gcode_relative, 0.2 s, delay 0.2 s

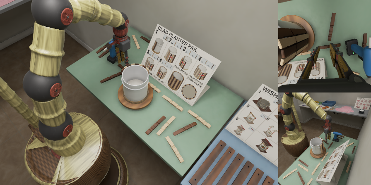R 534 144 130, -1 -1 -100, 12 99 -1, 40. Base. Camera 23 -472 1001, 40 38 -83, 69 -72 0

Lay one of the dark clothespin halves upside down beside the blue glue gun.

G91 G1 X-0.9 Y4.8 Z-20.0 A0.0 B-0.2 C-1.5 S40.0
